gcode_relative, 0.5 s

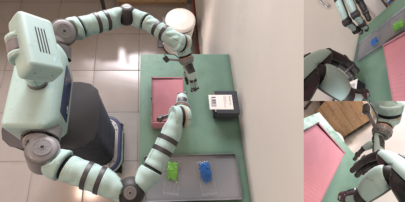R 562 -5 200, 18 7 -98, 15 98 9, 40, tips 13 13 104, 18 65 105, 4 66 105. L 610 101 160, 12 -24 -96, -41 87 -27, 33, tips 12 -16 104, 18 -62 105, 4 -62 105. Camera 421 -373 1152, 1 38 -93, 100 -2 1

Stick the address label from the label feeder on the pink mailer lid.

T1 G91 G1 X17.6 Y-3.7 Z-11.3 A-3.1 B0.6 C6.3 S40.0
T2 G91 G1 X26.7 Y-7.9 Z2.0 A10.8 B-7.5 C-17.0 S33.6
